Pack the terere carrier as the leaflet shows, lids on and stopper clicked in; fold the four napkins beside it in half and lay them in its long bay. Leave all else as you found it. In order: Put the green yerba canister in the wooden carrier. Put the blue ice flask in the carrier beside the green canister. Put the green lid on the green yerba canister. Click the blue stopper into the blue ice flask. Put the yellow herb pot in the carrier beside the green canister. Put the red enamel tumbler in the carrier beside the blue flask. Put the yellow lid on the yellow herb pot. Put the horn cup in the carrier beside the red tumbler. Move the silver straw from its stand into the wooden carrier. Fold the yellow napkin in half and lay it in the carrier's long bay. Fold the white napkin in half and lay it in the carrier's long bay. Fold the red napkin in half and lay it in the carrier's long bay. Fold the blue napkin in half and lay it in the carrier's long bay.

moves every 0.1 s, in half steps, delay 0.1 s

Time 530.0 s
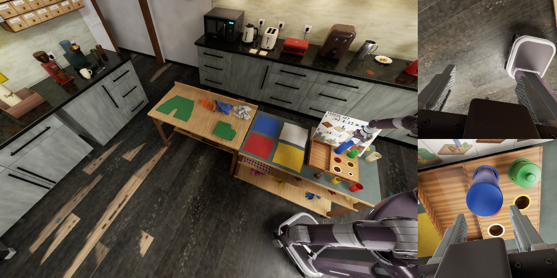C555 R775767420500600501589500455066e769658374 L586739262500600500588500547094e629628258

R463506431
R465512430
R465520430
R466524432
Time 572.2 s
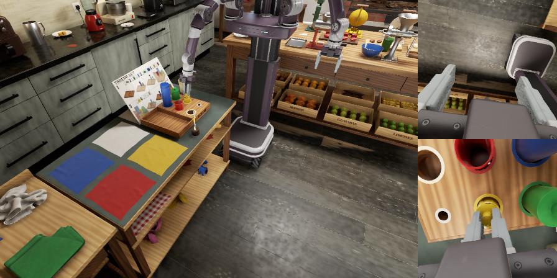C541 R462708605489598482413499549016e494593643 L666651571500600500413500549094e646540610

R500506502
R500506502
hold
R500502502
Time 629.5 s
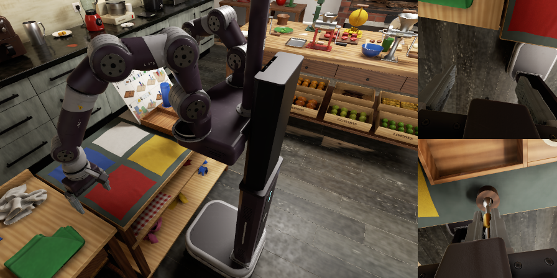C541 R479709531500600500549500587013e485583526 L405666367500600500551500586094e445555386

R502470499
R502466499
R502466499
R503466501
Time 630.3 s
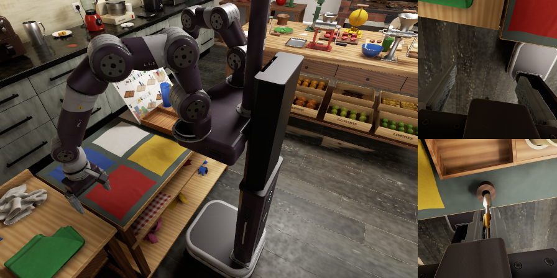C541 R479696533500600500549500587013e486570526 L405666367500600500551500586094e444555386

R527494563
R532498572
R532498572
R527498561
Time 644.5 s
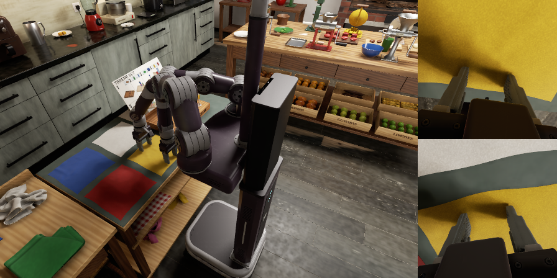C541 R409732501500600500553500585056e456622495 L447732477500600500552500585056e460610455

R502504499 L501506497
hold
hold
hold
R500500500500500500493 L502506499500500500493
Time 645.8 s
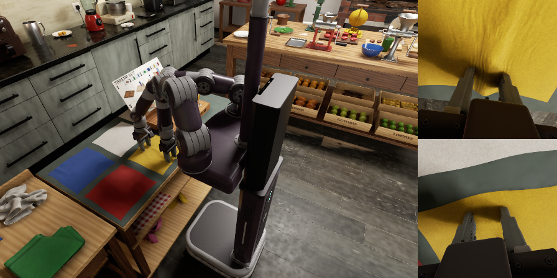C541 R409733501500600500553500585039e456624495 L447732477500600500553500585040e459610455

hold
L501506497500500500500
hold
R501502497500500500495 L501506497500500500494
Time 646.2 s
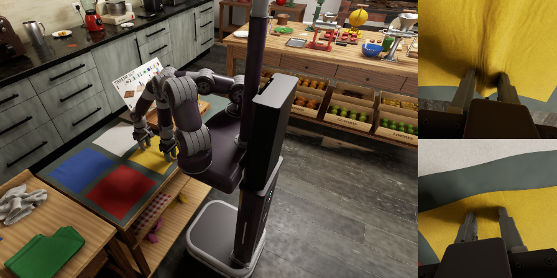C541 R409733501500600500553500585035e456624495 L447732477500600500553500585036e460610455

hold
hold
hold
R502502499498500501495 L502506499500500500494
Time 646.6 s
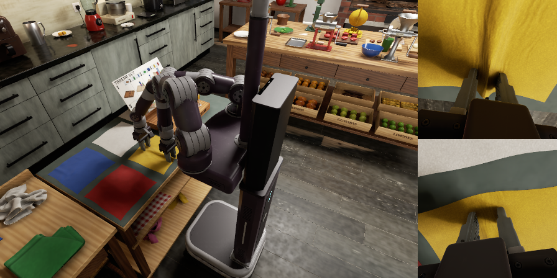C541 R409733501500600500553500585030e456624495 L447732477500600500553500585031e459610455

hold
hold
hold
R502502499500500500494 L503506498500500500494
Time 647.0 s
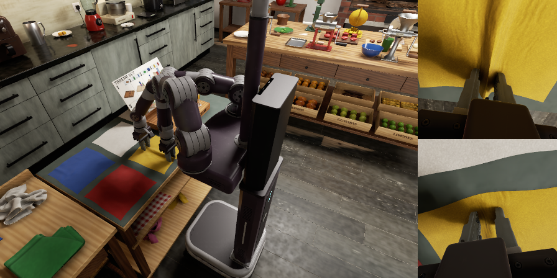C541 R409733501500600500553500585025e456624495 L447732477500600500553500585025e459610455

hold
hold
hold
R501502497500500500495 L502506496500500500494
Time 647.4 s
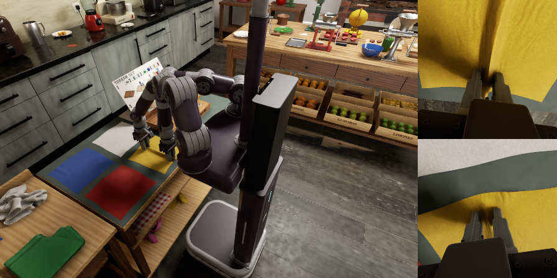C541 R409733501500600500553500585019e456624495 L447732477500600500553500585020e459610455

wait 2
R502502499
hold
R502498499 L500498500
hold
L502500499500500500503
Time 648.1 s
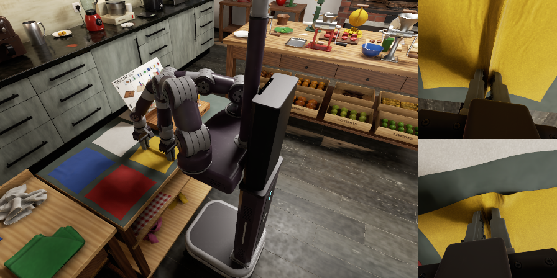C541 R409733501500600500553500585014e456624495 L447732477500600500553500585014e459610455

hold
hold
L502500499500500500497
R500500500500500500493 L502500499500500500491
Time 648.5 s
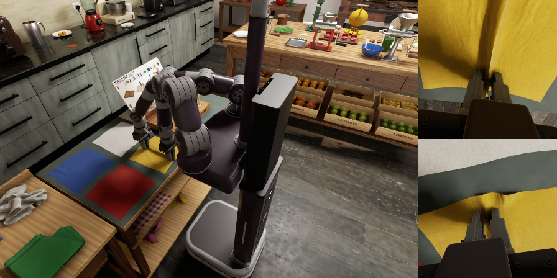C541 R409733501500600500553500585014e456624495 L447732477500600500553500585017e459610455

R500500500500500500493 L502500499500500500493
R502502499500500500495 L502502499
L502502499500500500495
hold
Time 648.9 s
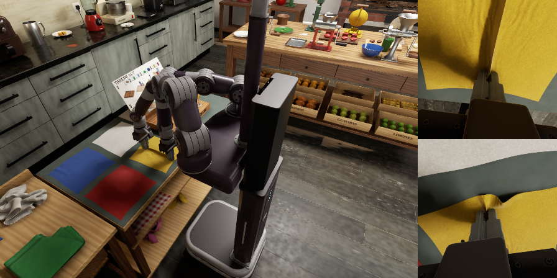C541 R409733501500600500553500585002e456624495 L447732477500600500553500585005e459610455

hold
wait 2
R503492501 L502492499
R503480501 L502480499
R502462499 L502464499
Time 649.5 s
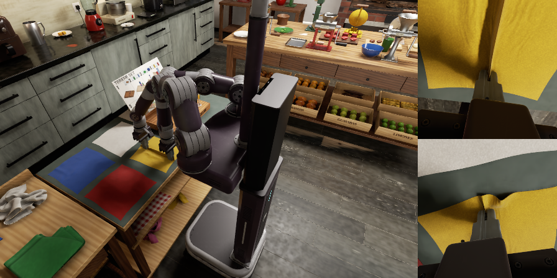C541 R409732501500600500553500585002e456623495 L447731477500600500553500585002e459610455

R502450499 L503452501
R503446498 L503448501
R502448499 L502448499500500500500
R502448499 L500448500
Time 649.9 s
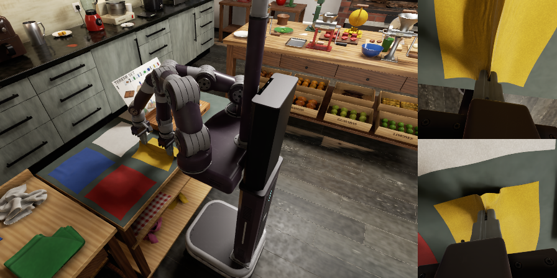C541 R410722501500600500553500585002e457615495 L447721477500600500553500585002e461602452

R502448499 L502448499
R502448499 L502448499
R502448499 L502450499
R502448499 L502450499
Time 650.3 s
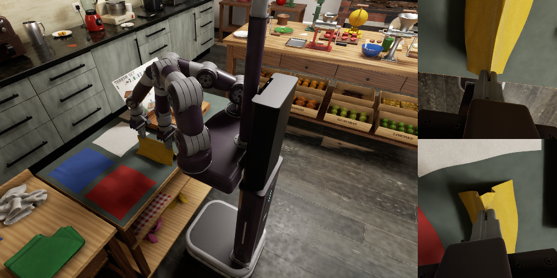C541 R409711501500600500553500585002e460607495 L447711477500600501553500585002e463594447

R502448499 L501448502
R502448499 L503448501
R502450499 L503452498
R502458499 L502460499
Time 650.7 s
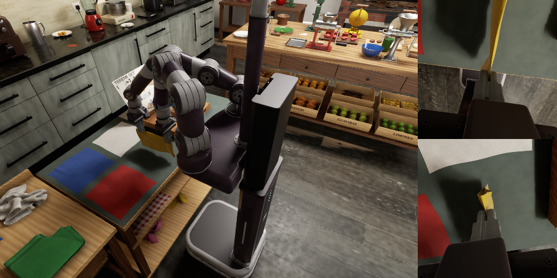C541 R409700501500600500553500585002e463600494 L447700477500600501553500585002e466586443

R502470499 L502472499
R502484499 L501484502
hold
L502498499
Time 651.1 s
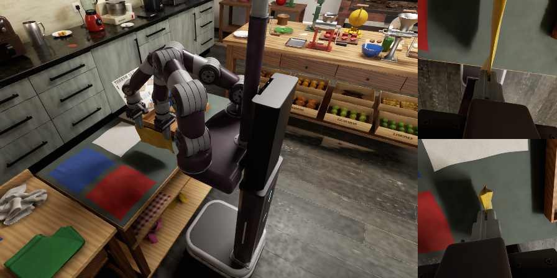C541 R409695501500600500553500585002e464596494 L447695477500600500553500585002e467582440

hold
hold
hold
R501498502 L501500502
R501498513503500501500 L501498513503500501500
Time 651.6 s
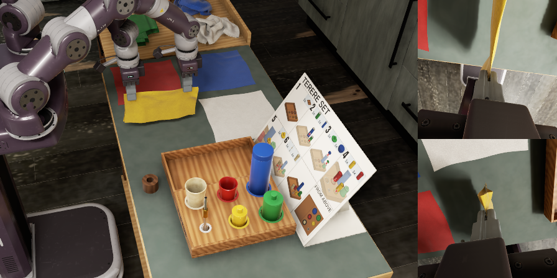C543 R486752574500600500525500403002e443652538 L443751563500600500525500403002e402639573

R520496481497498495500 L518498480495500495500
R531496471495498495500 L531498469491498493500
R541496464494498492500 L540496461488498492500
R544496460493498490500 L545496457488498490500
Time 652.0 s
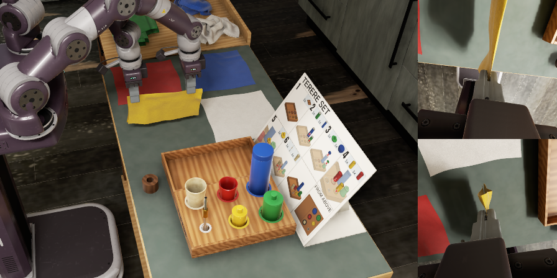C543 R490751570502600498526498404002e444653537 L446751559503600497526496403002e403640572

R545496458493498490500 L546494455488498490500
R545496458493498490500 L545494457486496490500
R547496459493498490500 L545496457486496490500
R546494461493496490500 L545496457486498490500
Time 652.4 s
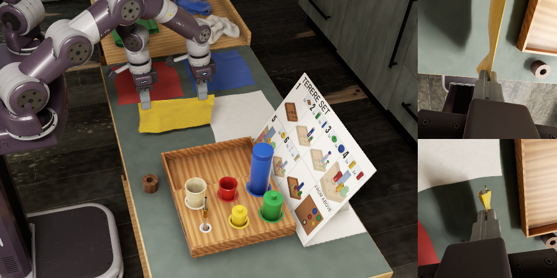C543 R500751562509599493527491404002e448654534 L456750550509599489527487405002e407642570

R544494460492496492500 L545494457486498490500
R544494460493498490500 L543494456486496490500
R545496458493498490500 L543496456488496490500
R541496457492498492500 L540496453488498490500
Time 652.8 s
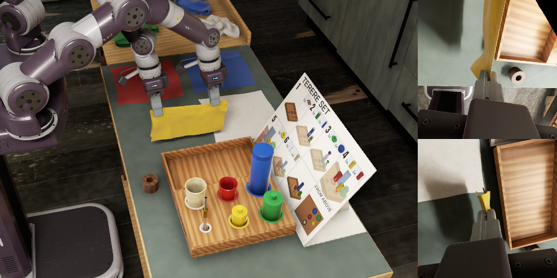C543 R509750553515598488529484405002e451655530 L467750541515597480528476407002e411646568

R536496452490498491500 L537496450486500492500
R531498448488500490500 L530498446486500492500
R527500447488500492500 L526500445485500494500
R525500447487500494500 L524500442485498494500
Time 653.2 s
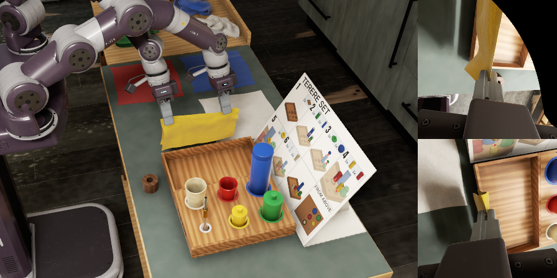C543 R518750543521596482529476407002e454657527 L475750531521594472528467410002e414650565

R526500445487500494500 L524500442485498494500
R526500445487500494500 L524498442485500494500
R526498445488498492500 L524498442485500494500
R528498445488498492500 L524498442485500494500
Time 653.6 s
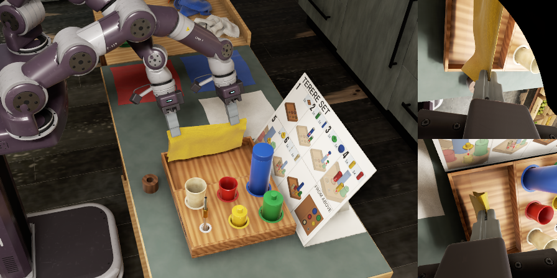C543 R523751532524593473528467410002e456659523 L481750519524590463527457414002e417655561

R525498447488500492500 L524500444485500494500
R525498447488500492500 L524500444487500494500
R525498449487500494500 L523498446487500494500
R520498458489500495500 L519498455487500494500
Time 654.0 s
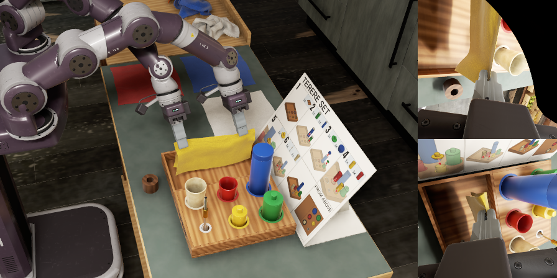C543 R529751520528590466527459413002e458660520 L487751507528585455525448418002e420661557

R514498471493500496500 L513498468491500495500
R506498485 L505496483
R501498496
L496496499498500499500
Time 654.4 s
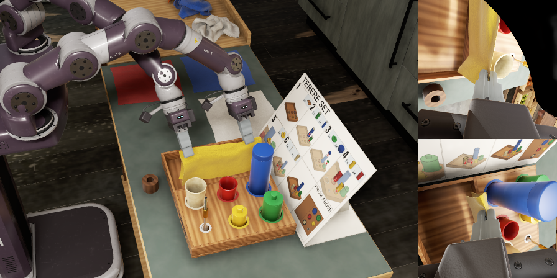C543 R533751513529587461526454415002e460662517 L490751500530582450524443421002e421666554

L496498501
hold
hold
hold
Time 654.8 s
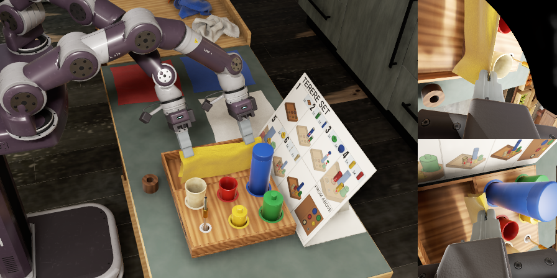C543 R533751513530587461526453415002e460662517 L490751500530581450524443422002e421666554

hold
hold
hold
hold
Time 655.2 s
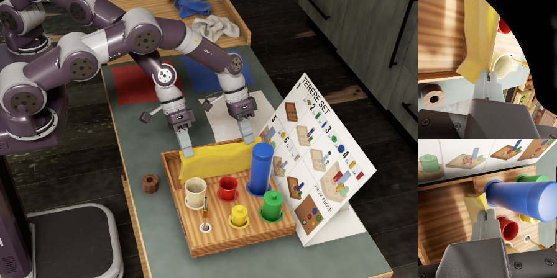C543 R533751513530587461526453415002e460662517 L490751500530581450524443422002e421666554

hold
hold
hold
hold
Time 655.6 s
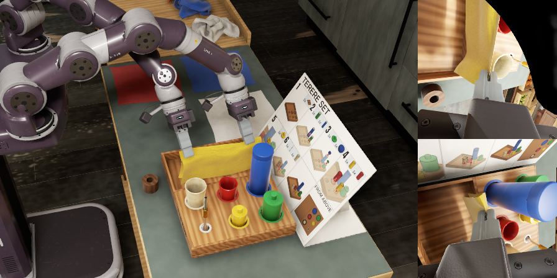C543 R533751513530587461526453415002e460662517 L490751500530581450524443422002e421666554

hold
R499504504 L497504503
R498512506 L498514506
R501522504 L499522504
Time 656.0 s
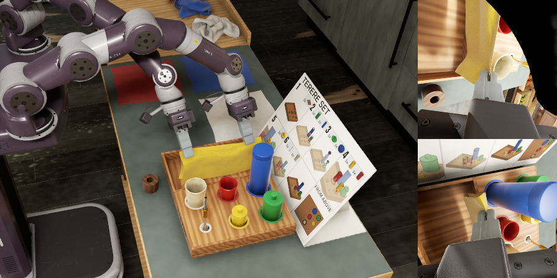C543 R533752513530587461526453415002e460663517 L491752500530581450524443422002e421666554

R501528502 L501526502
R502526492 L502526494
R502522484 L502522484
R504516478 L504518478
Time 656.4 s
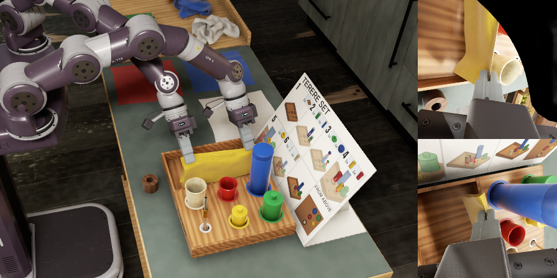C543 R533758512530587461526453415002e462667517 L492757499530581450524443422002e423671554

R505516481 L501518482
R502516492 L500516494
R496516507 L496516507
R493514517499498498500 L493516517
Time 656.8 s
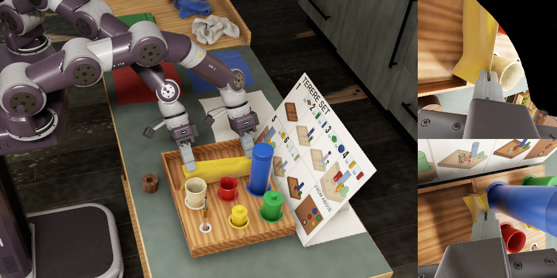C543 R534762509529587461526454415002e463670516 L493761496530581450524443422002e424675551

R492518523 L492516521
R491520525 L489518524
R491522526 L489522526
R491522526 L490522528
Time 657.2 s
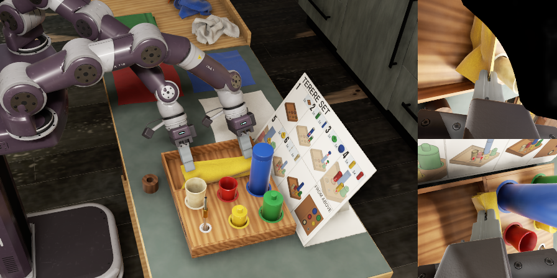C543 R533766513530587461526453416002e463673518 L491766501530581450524443422002e423677553

R491522526 L490524528
R490522528 L488522528
R488522528 L488522528
R489520526 L490522528
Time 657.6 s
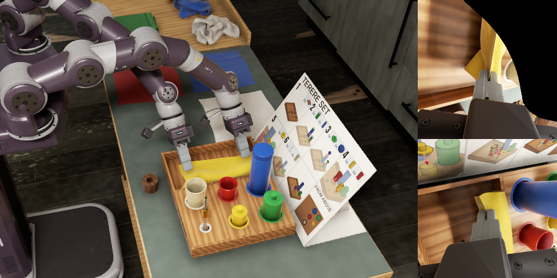C543 R531771519530587461526453416002e463678522 L489771506530581450524443422002e423680557

R491520526 L491520526
R491520526 L491518525
R491518526 L489518526
R491516526 L489518526
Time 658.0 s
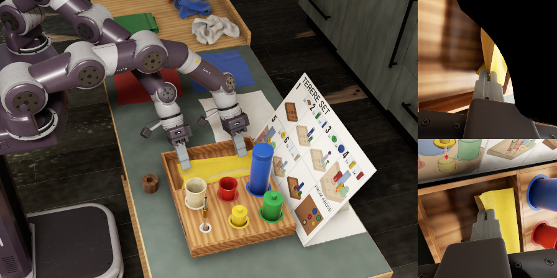C543 R530776525530587461526453416002e462683525 L488776512530581450524443422002e422683560

R489516526 L491516526
R491518525 L491518526
R491518525 L491518525
R492514521 L490514520
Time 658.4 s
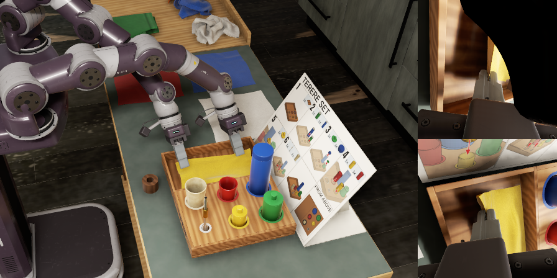C543 R528780530530587461526453416002e461687528 L486780517530581450524443422002e421686563

R494508515 L494508515
R496502507
hold
hold
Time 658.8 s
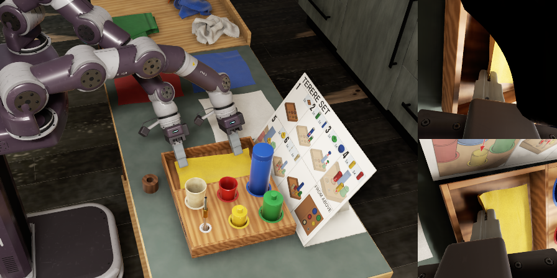C543 R527782533530587461526453416002e460690530 L485782520530581450524443422002e420688564

R498498499500500500514 L498498499500500500514
L498498501e497506503
hold
hold
R498496501
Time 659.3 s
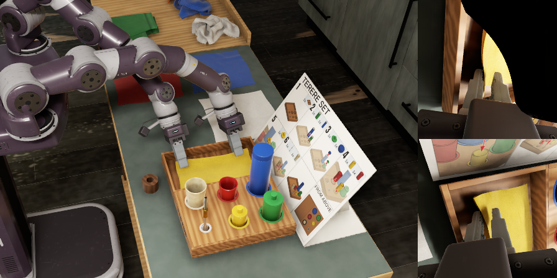C543 R527782533530587461526453416016e460691530 L485782520530581450524443422016e419688565

R498496501 L498496501
R496494501 L495492503
R495490503 L492484508
R492484506 L490474514
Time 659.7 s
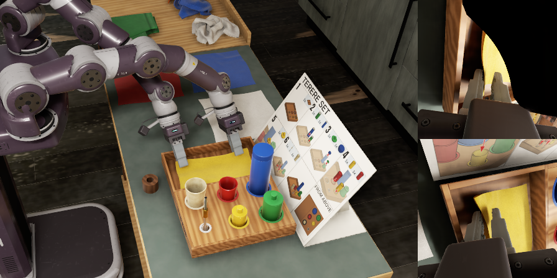C543 R527782533530587461526453416016e460690530 L485781520530581450524443422016e419687565

R489478509 L488470520
R489472511 L488468522500500500540
R489470511 L492468529504500501500
R489470511500500500540 L496470538510500503500
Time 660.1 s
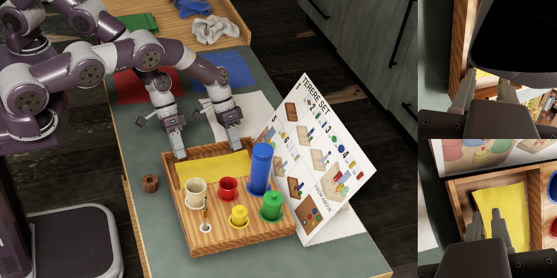C543 R526777535531587461526453416016e459686531 L483774524530581450524442422048e417682567

R489470511504500501500 L500478558515500504500
R490468514508500502500 L509476573521498506500
R490468512512500503500 L513474574523498506500
R495472505517502507500 L516478569525500507500
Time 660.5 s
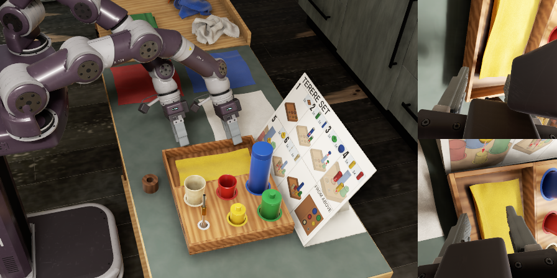C543 R524771538530589465527457414056e458679532 L484769535528587459526452416056e418674570

R494476498521500508500 L522476569525500509500
R497476497522496504500 L527474568523498508500
R499470502522496504500 L521484566522500510500
R494472500522496504500 L527488566520500510500
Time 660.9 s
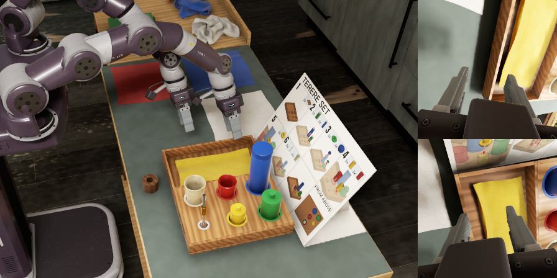C543 R524765538524594476527470408056e458671528 L488766549524594475527469409056e422666572

R492474498520496501500 L534502563516500511500
R493472494518498503500 L536516558514500508500
R491476493515498504500 L539520554515500506500
R491476493513498504500 L539520554515502506500
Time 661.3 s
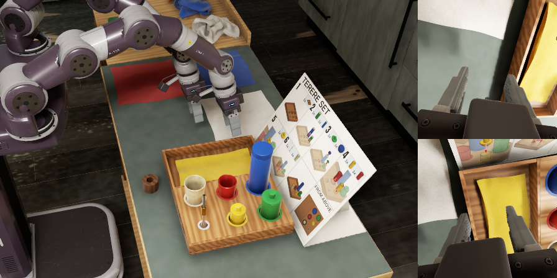C543 R522760537521597490529484406056e458664523 L495767562518597486528481406056e428669576

R490476493512500503500 L539520554515502506500
R490476491512500503500 L537520554513502504500
R490478491512500503500 L536522556513502504500
R490478493512500503500 L537520554513502504500e532552513
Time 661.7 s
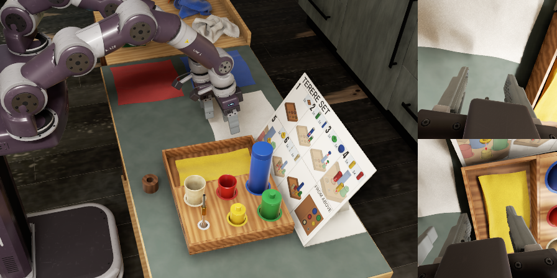C543 R521755536519598499529493405056e457657518 L503771573513599495527492404056e435678579

R490482493509500505500 L531516544512502503500e530542510
R493486494507500504500 L522512531510502501500e523530508
R495492496 L510508517506500500500e513520504
R496494499502500501500 Le506510502
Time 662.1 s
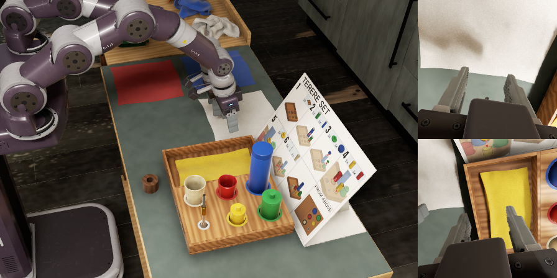C543 R519753534517598505529499404056e456653515 L510775582510599502526500403056e441687581

hold
hold
L498508501
L499520504
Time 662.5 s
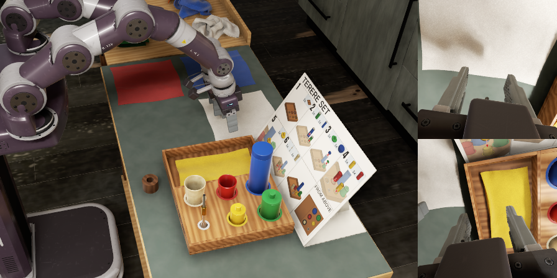C543 R519752534517598505530500404056e456653515 L510775582511599503526500403056e441687581

L500532506501500498500
L502538507
L500538508
L498532506501500498500
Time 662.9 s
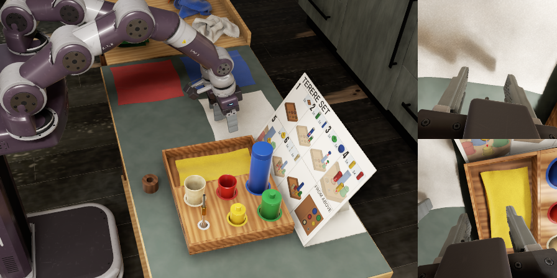C543 R519752534517598505530500404056e456653515 L510782583511599503526500403056e442693582

L497526503
L498520501
L498512501
L498508501
